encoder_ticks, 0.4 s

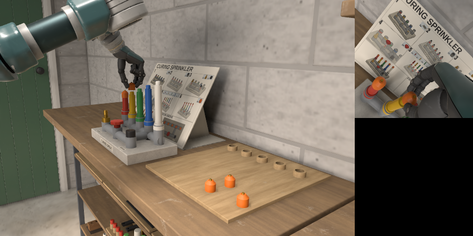R joints -6 115 4 96 -103 75 -100, 475 -550 204, 1 -2 -100, 41 -91 2, 18, tips 15 31 124, 23 65 125, 7 65 125, -10 42 56, -22 41 51. Torso joints 627. Base. Camera -563 -398 322, 93 -29 -23, -30 -95 0
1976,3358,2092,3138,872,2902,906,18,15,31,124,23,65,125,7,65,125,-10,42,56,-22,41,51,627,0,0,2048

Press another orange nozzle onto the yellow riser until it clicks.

1972,3353,2086,3145,862,2896,916,4,16,41,121,23,60,124,6,60,123,-11,43,55,-22,41,51,627,0,0,2048
